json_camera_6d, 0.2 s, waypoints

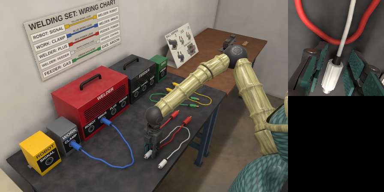R 39 283 1146, -4 83 55, 76 38 -52, 36. Base. Camera 932, 0 -80 -60
{"arm": {"position": [0.039, 0.283, 1.146], "rotation": [0.645, -0.398, 0.653, 0.763, 0.381, -0.522], "gripper": 0.036}, "base": [0.000, 0.000, 0.000]}

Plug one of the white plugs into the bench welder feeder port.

{"arm": {"position": [0.039, 0.283, 1.147], "rotation": [0.651, -0.394, 0.649, 0.758, 0.385, -0.527], "gripper": 0.000}, "base": [0.000, 0.000, 0.000]}
